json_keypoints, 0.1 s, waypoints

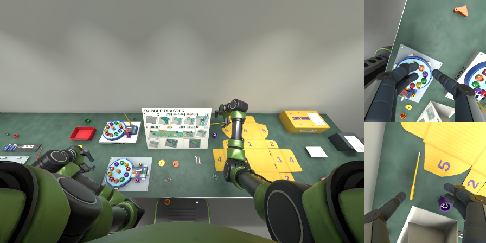R 630 -281 834, -1 0 -100, -88 -47 0, 76, tips 0 -48 145, 12 44 145, -12 46 146. L 296 481 914, 0 0 -100, 94 34 0, 25, tips 0 22 146, 12 -21 147, -12 -21 147. Base. Head 0 54. Camera 105 0 1565, 58 0 -81, 0 -100 0
{"right": {"points": [630.8, -282.0, 953.8, 672.5, -258.9, 833.7, 587.9, -304.0, 833.9], "thumb": [0.0, -47.7, 144.9], "index": [11.5, 44.3, 145.3], "middle": [-11.5, 46.3, 145.9]}, "left": {"points": [295.9, 481.2, 1034.1, 317.5, 489.2, 914.2, 274.9, 473.7, 914.0], "thumb": [0.0, 21.8, 145.6], "index": [11.5, -20.7, 146.7], "middle": [-11.5, -20.6, 146.9]}, "base": [0.0, 0.0, 0.000], "head": [0.000, 0.950]}

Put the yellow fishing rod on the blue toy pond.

{"right": {"points": [637.2, -262.5, 953.1, 677.1, -249.1, 833.4, 598.6, -274.9, 832.9], "thumb": [0.0, -39.8, 138.6], "index": [11.5, 37.2, 137.4], "middle": [-11.5, 38.5, 139.6]}, "left": {"points": [296.0, 481.7, 1034.0, 317.8, 489.3, 914.1, 275.2, 473.9, 913.9], "thumb": [0.0, 21.5, 145.6], "index": [11.5, -20.8, 146.6], "middle": [-11.5, -20.3, 146.9]}, "base": [0.0, -0.2, 0.000], "head": [-0.003, 0.945]}
